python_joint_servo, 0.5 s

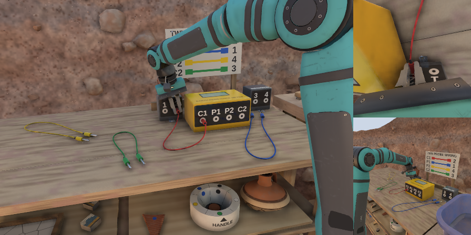R joints -40 11 95 -15 76 27, 629 409 51, 15 -20 -97, -28 93 -24, 12. Camera -268 305 355, 93 11 -35, 10 -99 -5
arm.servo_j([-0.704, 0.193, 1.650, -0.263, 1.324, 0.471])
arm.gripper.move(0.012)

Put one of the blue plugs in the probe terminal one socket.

arm.servo_j([-0.704, 0.194, 1.649, -0.262, 1.326, 0.471])
arm.gripper.move(0.023)
